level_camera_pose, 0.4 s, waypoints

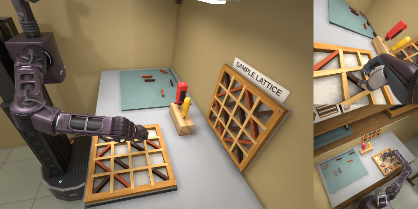R -58 550 450, -1 100 3, 57 -2 82, 20, tips 13 24 105, 20 55 105, 6 57 106, -8 34 55, -18 32 50. Base. Camera 614, 3 61 79, 100 -5 0
R485637362499600503557498582020t500500500i500500500m500500500r500500500l500500500 B500500500

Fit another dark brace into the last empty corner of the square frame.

R485631362499600503557498582019t499499500m500499500 B500500499
